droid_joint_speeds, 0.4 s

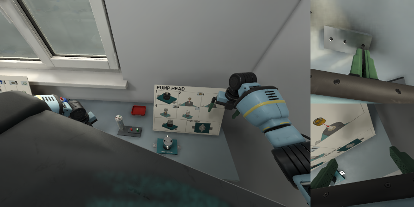R joints 67 8 -47 52 43 -97 29, 582 -146 205, 1 0 -100, 0 -100 0, 110. L joints 44 80 -81 95 70 -48 -86, 288 532 56, 3 5 -100, 94 -34 1, 4. Torso joints 519. Base. Head 22 48. Camera 81 30 722, 62 25 -74, 37 -93 0

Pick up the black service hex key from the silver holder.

[0.00, 0.00, 0.00, 0.01, 0.00, 0.00, 0.00, 0.00, 0.06, 0.14, 0.06, 0.18, 0.05, -0.12, 0.00, 1.00, 0.000, 0.000, 0.000, 0.000, 0.00, 0.00]
